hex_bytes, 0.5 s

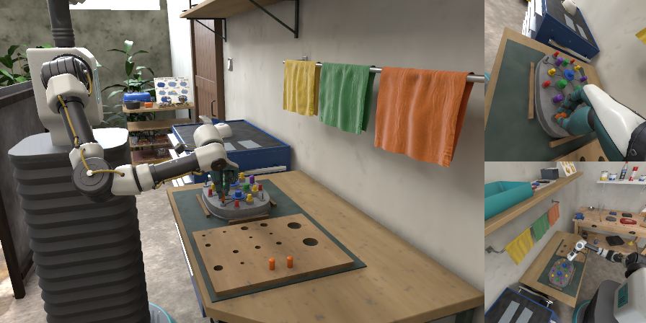R -73 445 1057, 5 100 -3, 28 2 96, 5, tips 16 37 124, 24 56 125, 6 57 125, -10 42 56, -22 41 51. Base. Camera 535, -1 31 95, 100 2 0

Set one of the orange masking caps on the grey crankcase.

804806873800800800FFF7FD78B8218128448107F784481D8008008007F97FF806800800800
